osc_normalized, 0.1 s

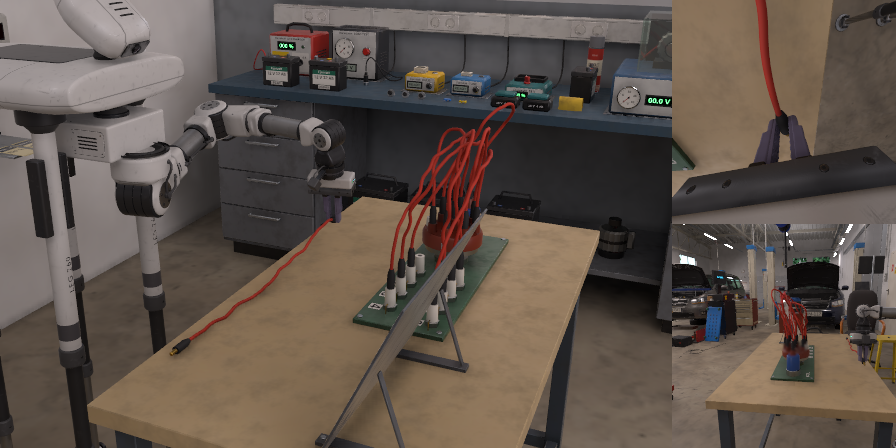R 567 330 881, -2 17 -99, -99 -16 -1, 14. Base. Camera 1331 -1377 1566, -38 86 -35, 91 41 0

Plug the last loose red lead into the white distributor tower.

[0.051, -0.009, 0.037, -0.099, -0.024, 0.054, 1.00, 0.000, 0.000, 0.000]
